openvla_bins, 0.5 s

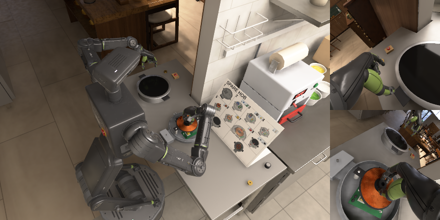R 137 67 1441, -7 65 76, -55 -66 51, 19, tips 15 29 124, 24 64 126, 6 62 125, -11 42 56, -22 41 51. L -107 -305 1687, 4 77 63, -94 25 -25, 47, tips 15 -4 124, 15 -90 125, 6 -44 74, -10 -41 66, -21 -39 59. Base. Camera 1205, 2 -65 -76

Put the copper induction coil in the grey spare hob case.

128 132 133 128 128 128 12 128 128 128 128 128 128 128 128 128 128 128 128 128 128 128 128 128 128 128 128 128 127 128 128 128 128 128 128 128 128 128 128 128 128 128 128 128 128 128 128
